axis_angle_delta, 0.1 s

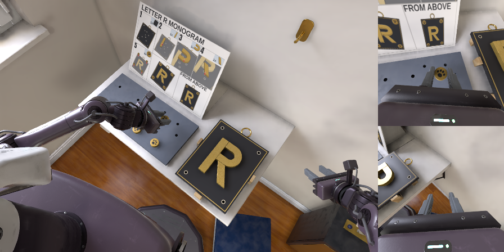R 489 -440 103, 54 39 -75, 59 -81 0, 40. L 478 107 74, 55 -31 -77, -49 -87 1, 32. Base. Camera 124 -172 906, 39 20 -90, 41 -91 -2

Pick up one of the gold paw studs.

right position: 0.0 0.0 0.0
left position: 0.9 -4.9 0.4; rotation: 0.04 -0.04 1.00 9.0; gripper: 0.0
base: 0.0 0.0 0.0
